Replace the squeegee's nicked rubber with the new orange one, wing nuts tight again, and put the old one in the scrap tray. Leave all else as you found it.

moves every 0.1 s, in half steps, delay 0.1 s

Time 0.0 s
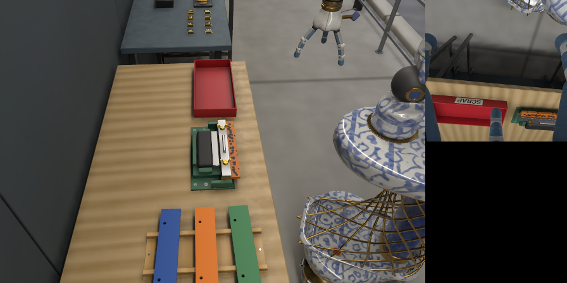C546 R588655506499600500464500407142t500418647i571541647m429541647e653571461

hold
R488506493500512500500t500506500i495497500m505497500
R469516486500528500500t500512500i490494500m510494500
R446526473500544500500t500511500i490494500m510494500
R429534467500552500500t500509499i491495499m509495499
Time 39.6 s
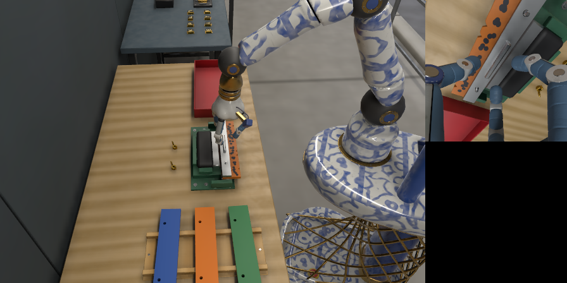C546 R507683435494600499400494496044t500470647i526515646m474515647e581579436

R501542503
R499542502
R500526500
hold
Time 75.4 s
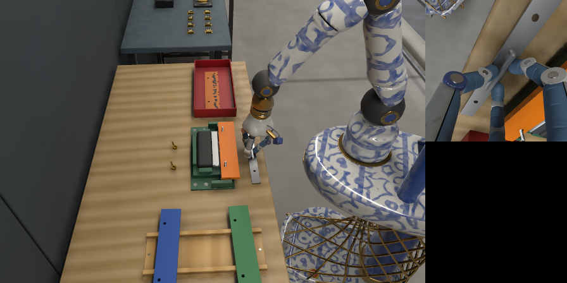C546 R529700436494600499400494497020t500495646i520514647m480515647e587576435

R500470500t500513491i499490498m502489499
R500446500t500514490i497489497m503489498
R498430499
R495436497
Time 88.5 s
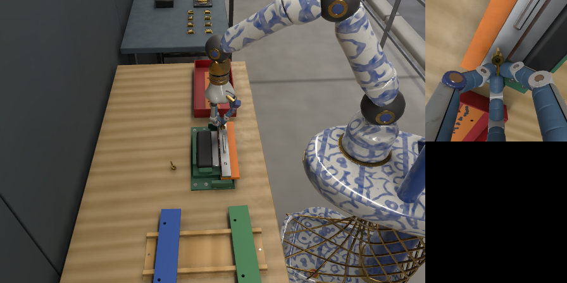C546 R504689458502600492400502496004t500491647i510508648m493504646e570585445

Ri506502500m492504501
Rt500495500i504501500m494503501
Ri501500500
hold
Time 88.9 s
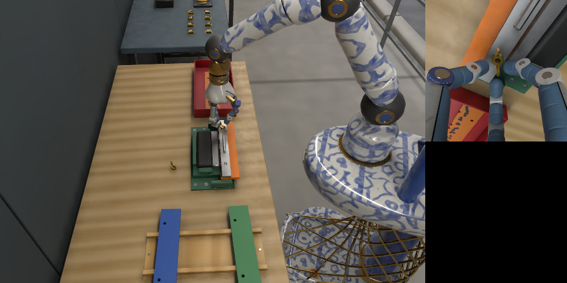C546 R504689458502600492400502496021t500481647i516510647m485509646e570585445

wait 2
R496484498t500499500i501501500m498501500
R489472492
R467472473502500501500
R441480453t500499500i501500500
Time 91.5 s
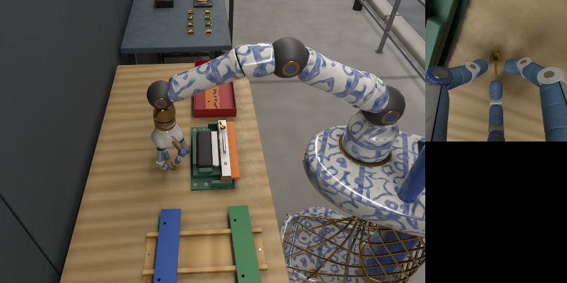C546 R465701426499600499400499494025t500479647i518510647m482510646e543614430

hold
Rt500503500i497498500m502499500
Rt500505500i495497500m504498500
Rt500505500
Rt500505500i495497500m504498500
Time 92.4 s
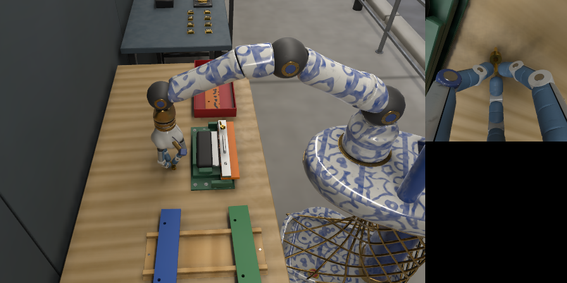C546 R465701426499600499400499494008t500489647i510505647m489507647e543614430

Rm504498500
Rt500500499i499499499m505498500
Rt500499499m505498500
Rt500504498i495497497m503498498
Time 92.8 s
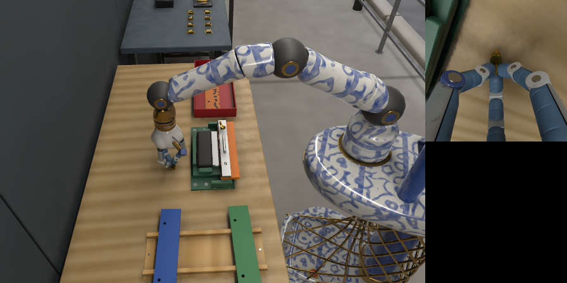C546 R465701426499600499400499494003t500490647i508505648m493504647e543614430

Rt500509497i490494495m507496495
Rt500513494i485492491m511494491
Rt500511495i488492492m509494493
Rt500508496i490492494m506496496
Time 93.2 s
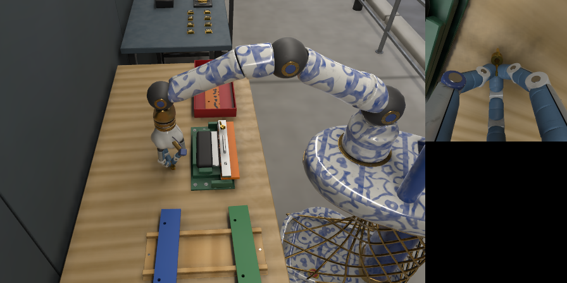C546 R465701426499600499400499494000t500492646i506506647m496503645e543614430

hold
hold
R502486501
R503468499
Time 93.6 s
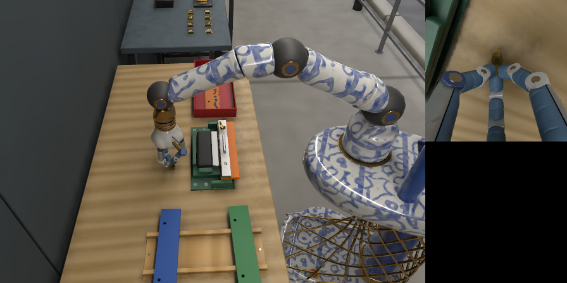C546 R465701426499600499400499494000t500492647i506506647m495503645e543614430

R510440499
R528422495500502500500
R570432488
R609458479500502500500t500509496i490491493
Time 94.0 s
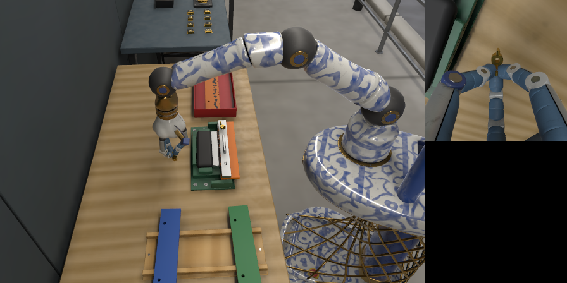C546 R469689425499600499400499494000t500492647i506506647m495503645e547607430

R629480476500504500500t500510495i488490492m508495495
R628494478t500511494i487489490m509495494
R603502483499502497500m510494494
R574502485499502497500t500511494
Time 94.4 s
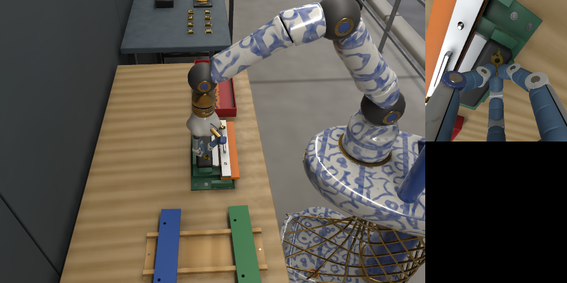C546 R494685421498600499400498496000t500493647i506505647m496503645e566588429

R541502491
R520500497t500508496i491491494m505497497
hold
hold
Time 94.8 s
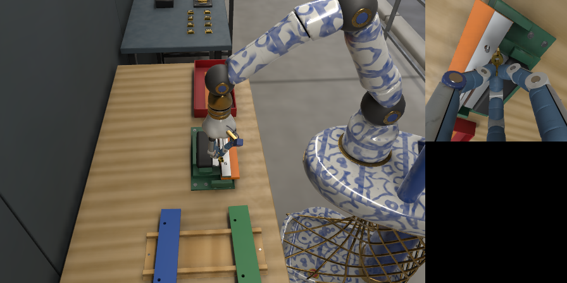C546 R502685419498600499400498497000t500492647i506505647m496503645e573583429

Ri491490493
hold
R503500499498500499500
R512504504491500495500
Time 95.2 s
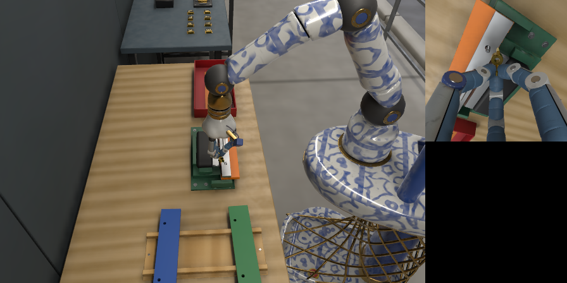C546 R502685419499600499400499497000t500492647i506505647m496503645e573583429

R520506509486500492500
R516508509488500496500
R508508502
R501508498
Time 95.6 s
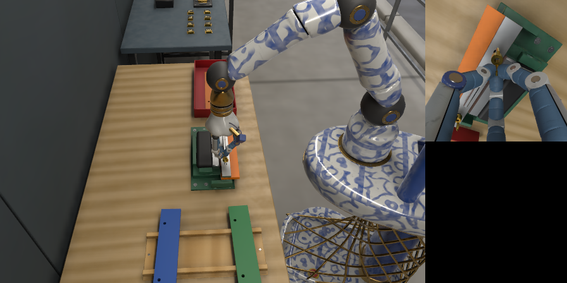C546 R505687420502600492400501497000t500492647i506505647m496503645e573583431

R500506500
R499506502
R502508501
R500506500
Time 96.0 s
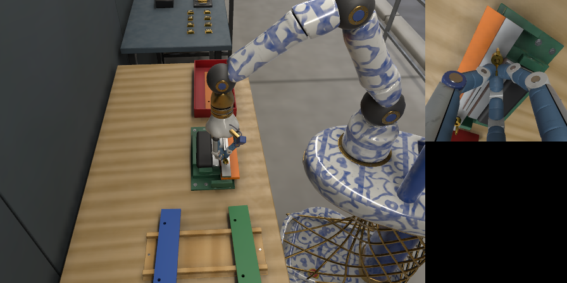C546 R505688420502600492400501497000t500492647i506505647m496503645e573583432

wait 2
Rt500507497i493492495m503498498
Rt500502499i497497498m501499499
Rt500499500i501500500m499500500
Rt500499500i501501500m499501500
Rt500498500i502501500m498501500
Ri502501500m498502500
Rt500495499i505502499m495503500
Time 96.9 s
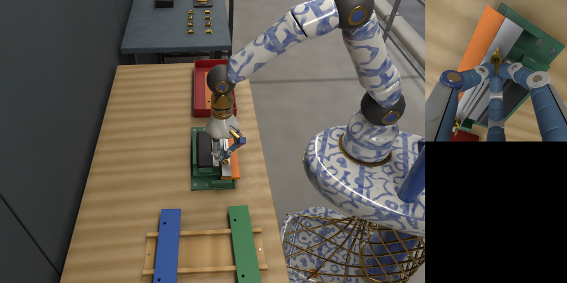C546 R505689420502600492400501497003t500489648i508506647m494504646e573583432

Rt500491499i508504500m491505501
Ri507503500
Rt500495500i505502500
Rt500499500m497502500
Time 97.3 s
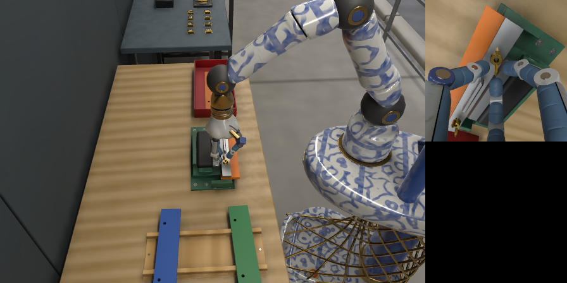C546 R505689420502600492400501497020t500481647i515510647m486508646e572583431

hold
Rm499501500
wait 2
R500492500500496500500t500494500i505503500m495503500
R502482501500486500500t500489500i510505500m490506500
R506476497504462502500t500489500i510506500m489506500
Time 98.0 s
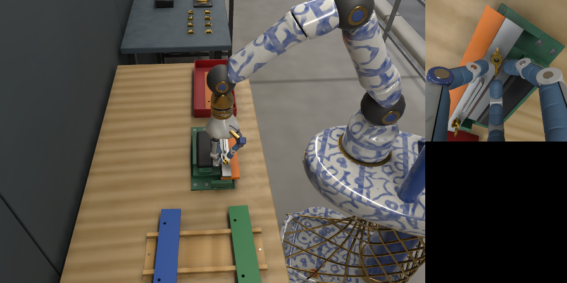C546 R505688420502600492400501496024t500480647i517510647m483510646e573583432

R515476492505438503500
R523484487505422503500t500497500
R525492486505414503500
R520498488504412505500i501500500
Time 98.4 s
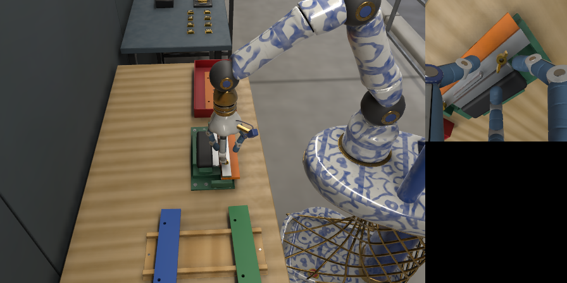C546 R508684419502600495409500458046t500469647i527516647m473516646e576581432

R514500491503420506500e515492497
R509500496502440505500
R506500497501460503500
R503500499502480501500
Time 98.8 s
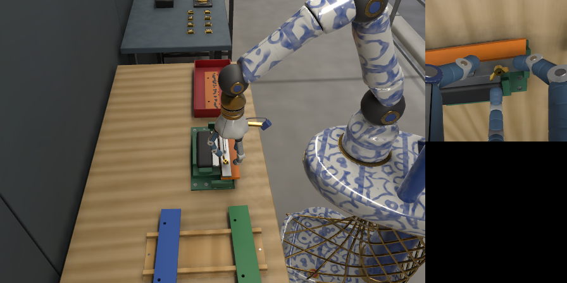C546 R511684417500600499445499417047t500469647i527516647m472516646e580579432

hold
R500500500
hold
R500502500
R500512500
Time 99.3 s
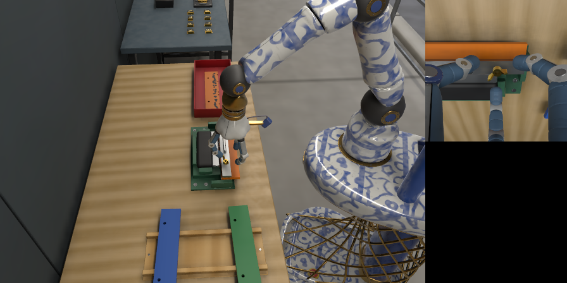C546 R511684417499600500453499412047t500469647i527516647m472516646e580579432

R501524503
R505520516
R513510530
R531502526
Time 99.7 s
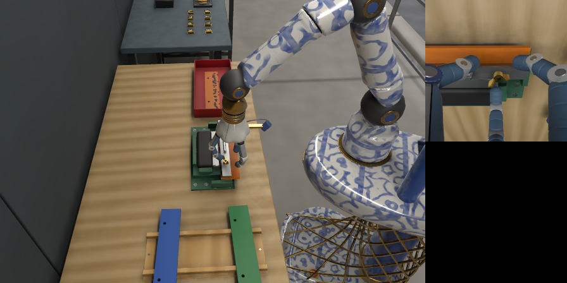C546 R511688418499600500452499412047t500469647i527516647m472516646e578580433

R544500508m501499500
R542500482m502498500
R529500463
R503500456
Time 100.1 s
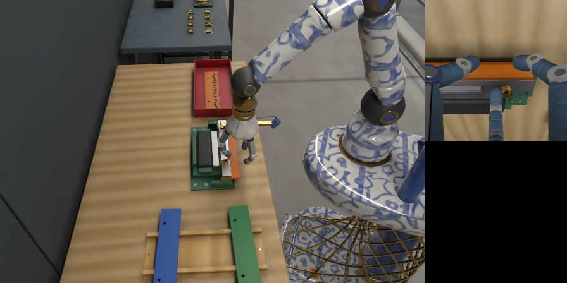C546 R519688420499600499452499412048t500469647i527516647m471516647e584577433

R482500458m503500500
R462500473
R454502493m501503500
R459502521m499503500
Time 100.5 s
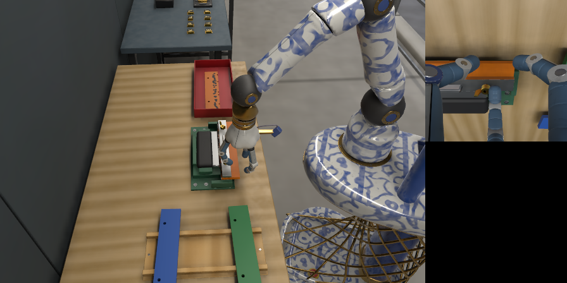C546 R516688412499600500452499412045t500469647i527516647m475513646e581579431

R472500539m497503500
R498500546m496501501
R518500542
R537500524m497499501
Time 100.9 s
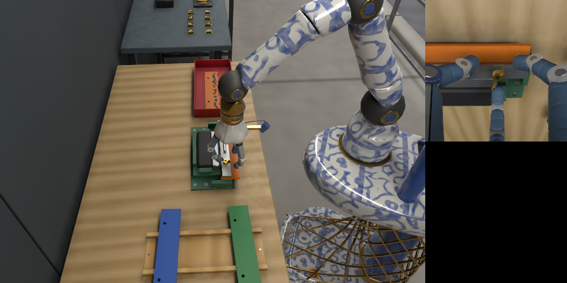C546 R511688418499600499452499412047t500469647i527516647m474518646e577580433

R547500505m499498500
R543500480m500498499
R527498462m502498499
R502500454
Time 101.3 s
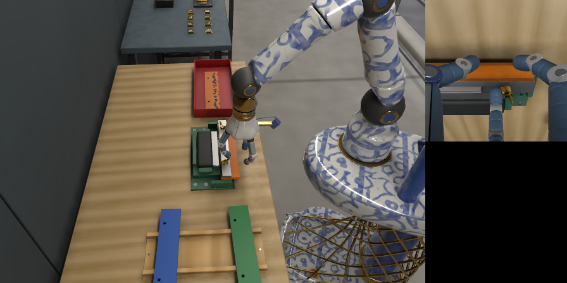C546 R519688420499600499452499412049t500469647i527516647m470517647e584577433

R482500458m503500500
R461500475m503501500
R453502495m501502500
R459502521m500503500
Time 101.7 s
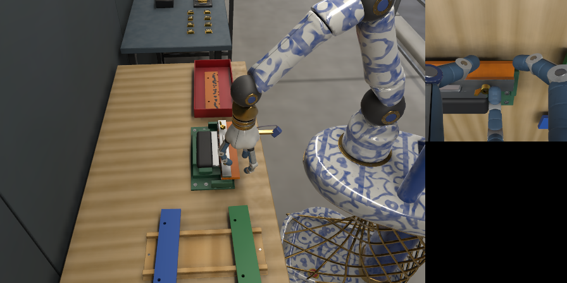C546 R516688412499600500452499412046t500469647i527516647m474514646e581579431

R475500539m498502501
R498500546
R520500543m497500501
R539500525m497499500
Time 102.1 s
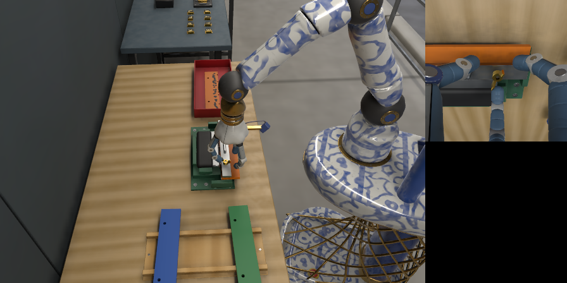C546 R511688418499600499453499412047t500469647i527516647m474517647e577580433

R547500505
R541500479m500498499
R525500461m502498499
R501500455
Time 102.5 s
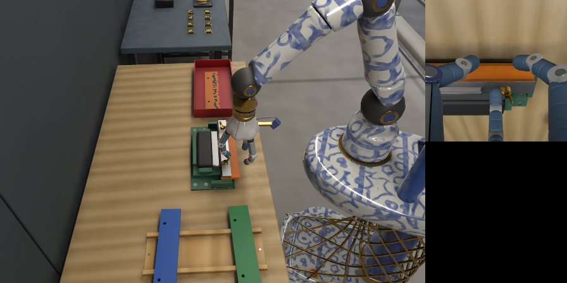C546 R519688420499600499452499412049t500469647i527516647m470516647e584577434

R480500457m503500500
R461500475m503501500
R454502496m502503501
R461500522m500503501
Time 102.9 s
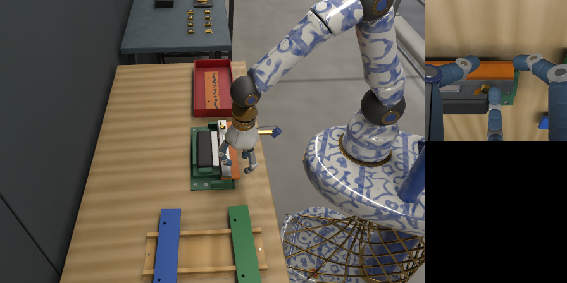C546 R516688412499600500452499412046t500469647i527516647m474513646e580579431

R475500539m498503501
R498500546
R520500543m497500500
R539500525
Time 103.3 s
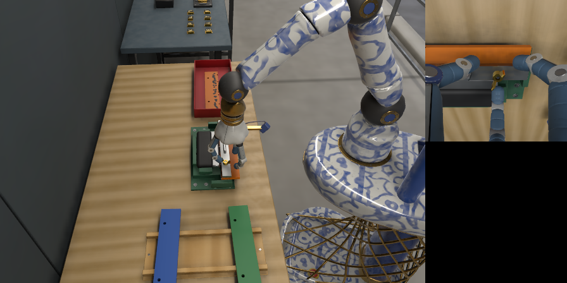C546 R511689418499600499453499412047t500469647i527516647m474518647e577580433

R546500502m499497500
R539500478
R525500461m501498500
R502500454m502499500
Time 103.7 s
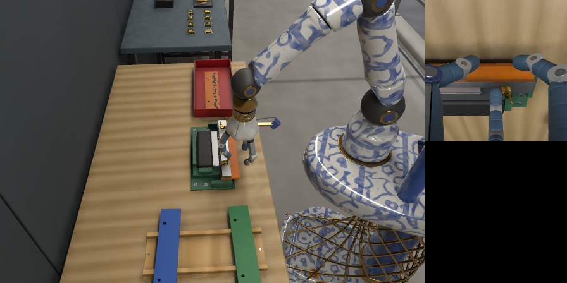C546 R519689420499600499452499412049t500469647i527516647m470516647e583578434

R480500457m503500499
R460500476
R453502499m501503500
R460502524
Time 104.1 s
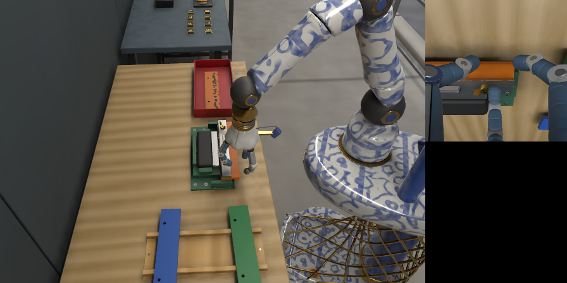C546 R516689412499600500452499412046t500469647i527516647m474513646e580579431

R475500539m498503501
R501500539
R522500535m497500501
R522498519
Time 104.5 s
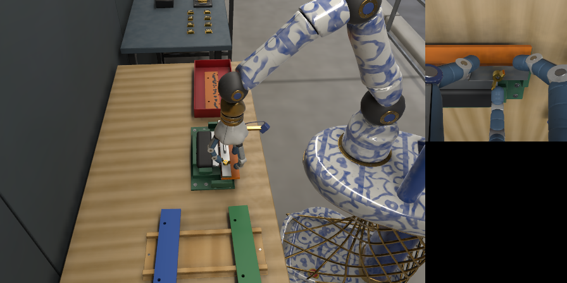C546 R511689418499600499452499412047t500469647i527516647m474518646e577581434

R510500507m499497500
hold
R502500501m501495499
R502496501m502495499
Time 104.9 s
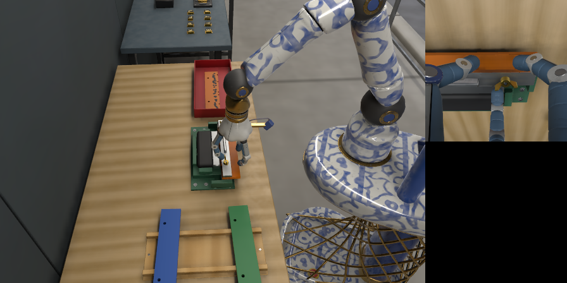C546 R513689420499600499452499412050t500469647i527516647m470519647e579579434

R502486501
R501474507m504495499
R497474530m505495498
R494480558m503498499
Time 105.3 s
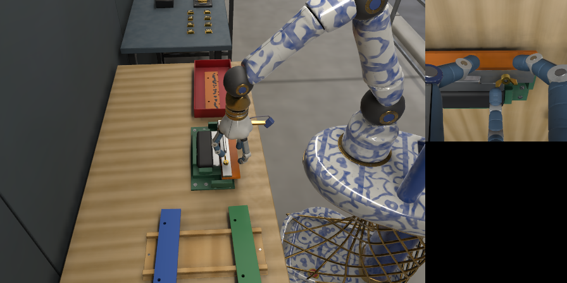C546 R513686421499600500452499412048t500469647i527516647m471515647e581579434

R489490587m500501500
R490496603m499503501
R491500606
R490500595500500500500
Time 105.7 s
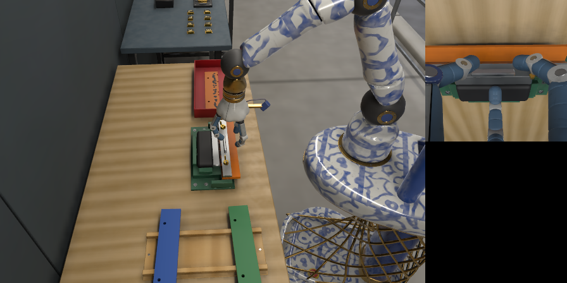C546 R512684437499600499452499412047t500469647i527516647m473514646e582578439

R493500569
R495502547
R497500526
R498500512
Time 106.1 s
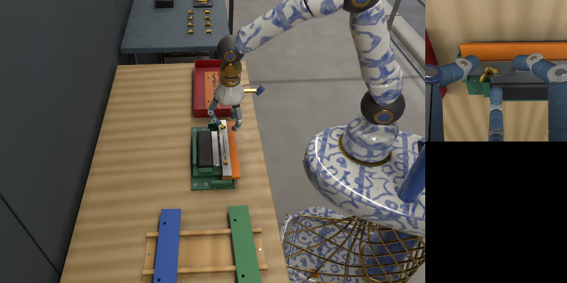C546 R510684453499600499453499412047t500469647i527516647m473516647e580580444

R500500504
hold
hold
hold
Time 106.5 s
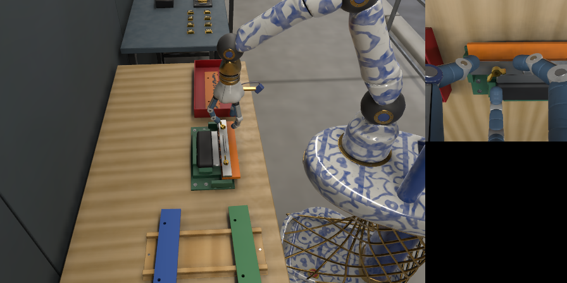C546 R510684454499600499452499412047t500469647i527516647m473516647e580580445

R498512499
R499522502
R504520518
R512510533
R528504529
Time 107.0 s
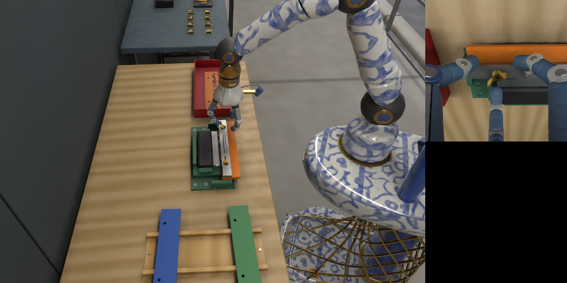C546 R510687456499600499453499412047t500469647i527516647m473516647e578581446

R543502509
R544500485m501498499
R531498467
R509500455
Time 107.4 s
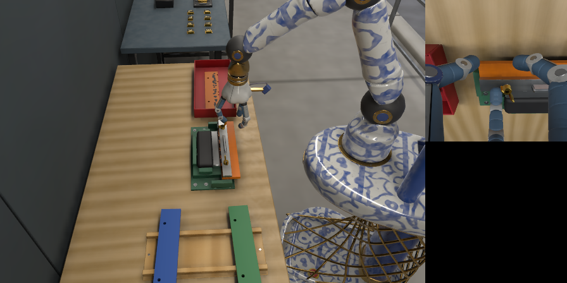C546 R517688458499600499452499412048t500469647i527516647m471516647e583578445

R485500456m503500499
R464500469
R455502491m501502500
R457502516m499503501
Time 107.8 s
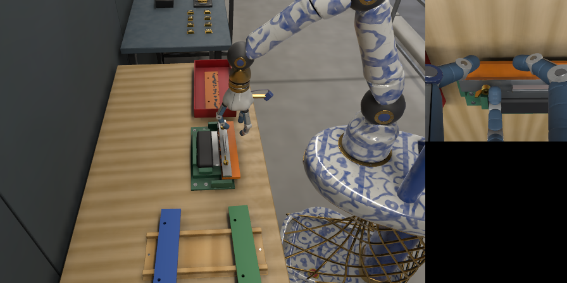C546 R515688450499600499452499412045t500469647i527516647m474513645e582578443

R469500536
R493500546m497502501e491506509
R517500545m497501501
R535500528m497499501
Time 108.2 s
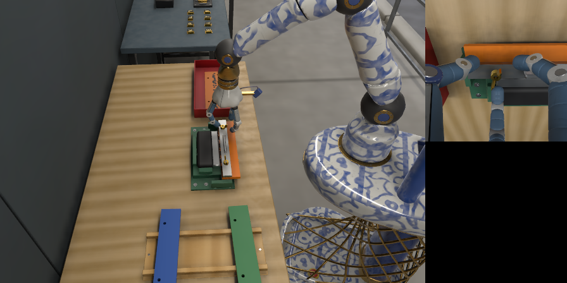C546 R509688456499600499453499412047t500469647i527516647m475517646e577581445

R545500509
R543500484
R531498464m501498500
R507498454m502498499
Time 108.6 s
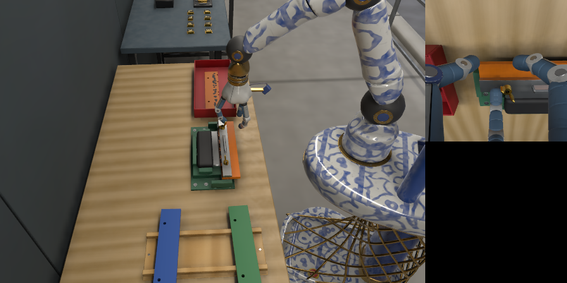C546 R517688458499600499452499412049t500469647i527516647m470517647e583578445

R484500457m503499499
R463502471m503501499
R455502491m502503500
R459502517m500504501
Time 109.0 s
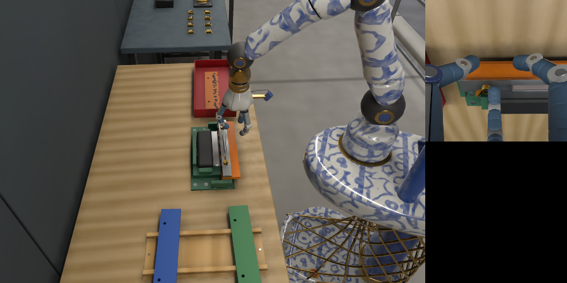C546 R515688450499600500452499412046t500469647i527516647m474513646e582579443

R471502537
R493500546m498501501
R516500543m497500501
R537498529
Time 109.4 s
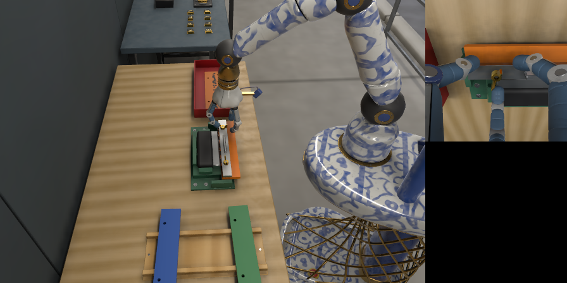C546 R509688456499600499453499412047t500469647i527516647m475518647e577581445

R545498509m498498500
R542500482m500497499
R529500463
R506500455
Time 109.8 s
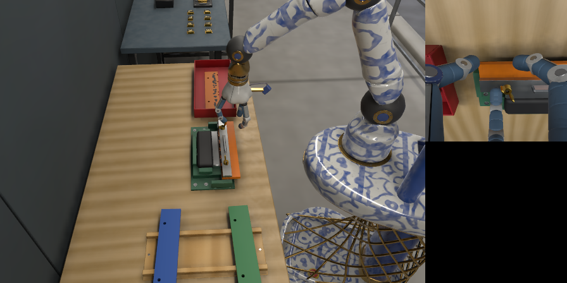C546 R517688458499600499452499412049t500469647i527516647m470517647e583578445

R484500457m503500499
R463502471
R454502493m502503500
R458500518m500503501
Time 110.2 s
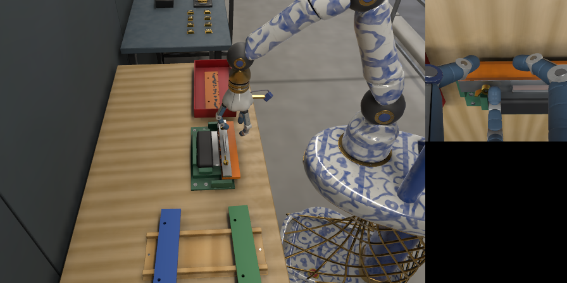C546 R515688450499600499452499412046t500469647i527516647m474513646e582579443

R471500537m499503501
R496500546m497501501
R517500543m497500501
R538500527
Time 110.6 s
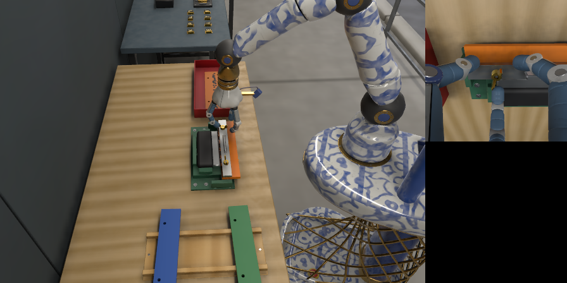C546 R509689456499600499453499412047t500469647i527516647m475518646e577581446

R546500507m498498500
R542500482m500497500
R529500463
R504500454m503498499
